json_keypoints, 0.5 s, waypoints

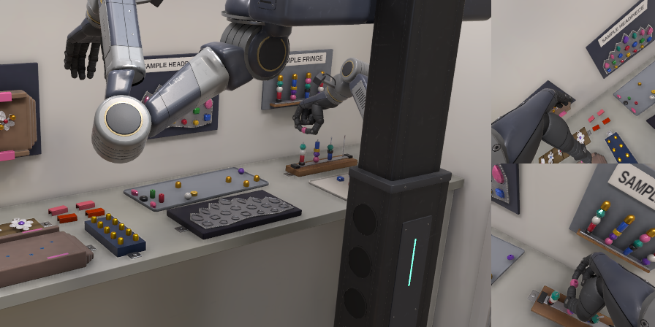R 474 -259 925, 4 22 -98, 100 3 5, 5, tips 18 32 106, 18 60 108, 7 44 65, -10 42 57, -22 41 52. L 355 402 1149, 0 0 -100, -100 0 0, 96, tips 15 12 123, 21 -106 124, 4 -106 125, -13 -107 122, -28 -104 102. Base. Camera -941 947 1434, 77 -55 -31, -57 -82 6
{"right": {"points": [469.1, -284.7, 1041.6, 461.2, -259.2, 924.0, 486.2, -258.5, 925.1], "thumb": [17.9, 32.3, 106.0], "index": [18.2, 60.1, 107.9], "middle": [6.6, 44.4, 64.7], "ring": [-9.7, 42.1, 57.5], "little": [-21.7, 40.9, 52.2]}, "left": {"points": [355.1, 402.2, 1268.7, 296.7, 401.8, 1148.9, 412.7, 401.8, 1148.5], "thumb": [15.0, 12.0, 123.1], "index": [21.1, -105.6, 124.2], "middle": [4.0, -106.2, 125.3], "ring": [-12.6, -106.9, 121.5], "little": [-28.2, -104.4, 102.2]}, "base": [0.0, 0.0, 0.000]}

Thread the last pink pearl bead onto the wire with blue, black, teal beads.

{"right": {"points": [460.2, -369.2, 1041.3, 446.9, -347.4, 923.5, 466.9, -340.0, 924.6], "thumb": [17.7, 33.1, 104.6], "index": [18.5, 56.2, 106.3], "middle": [6.6, 44.5, 64.7], "ring": [-9.8, 41.5, 57.9], "little": [-21.1, 40.2, 52.8]}, "left": {"points": [355.0, 401.1, 1269.0, 296.7, 400.9, 1149.2, 412.7, 400.9, 1148.9]}}
